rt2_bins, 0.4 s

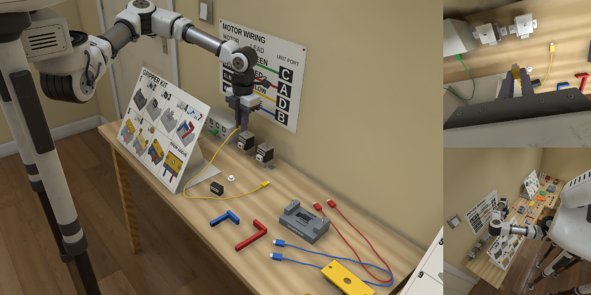R 699 -141 167, 0 0 -100, 2 -100 0, 15. Base. Camera 10 -909 766, 52 65 -55, 78 -62 0

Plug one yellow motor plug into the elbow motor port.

0 142 165 81 128 128 125 255 128 128 128
